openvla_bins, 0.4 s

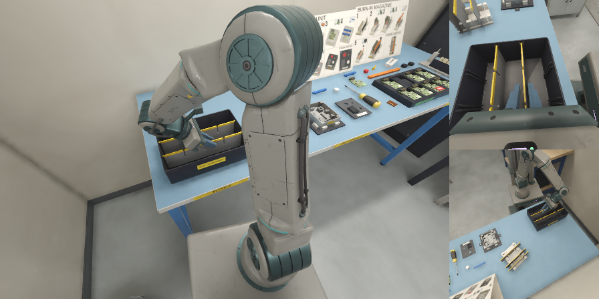R -47 -26 646, 61 27 75, 38 73 -57, 16. Camera 563, 0 -62 -78

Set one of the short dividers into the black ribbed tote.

143 84 99 126 125 125 38
